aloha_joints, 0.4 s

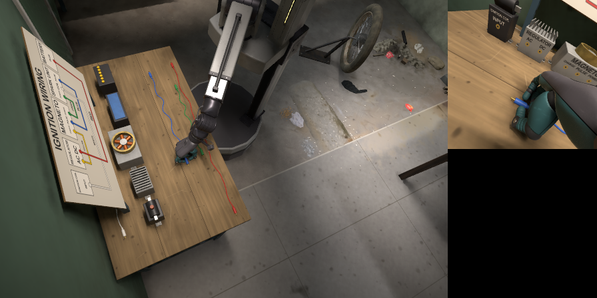R joints -27 71 65 -27 -45 71, 621 243 822, 2 22 -98, 91 -42 -7, 2, tips 18 33 104, 19 63 104, 6 37 87, -9 31 78, -18 32 70. Torso joints 698. Base. Camera 965 556 2019, -38 -18 -91, -66 74 14
[-0.465, 1.243, 0.065, -0.472, -0.784, 1.233, 0.02, 0.018, 0.033, 0.104, 0.019, 0.063, 0.104, 0.006, 0.037, 0.087, -0.009, 0.031, 0.078, -0.018, 0.032, 0.070, 0.698, 0.000, 0.000, 0.000]

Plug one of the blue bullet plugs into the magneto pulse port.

[-0.466, 1.231, 0.067, -0.478, -0.773, 1.240, 0.03, 0.018, 0.033, 0.104, 0.019, 0.064, 0.104, 0.006, 0.037, 0.087, -0.009, 0.031, 0.078, -0.018, 0.033, 0.071, 0.698, 0.000, 0.000, 0.000]
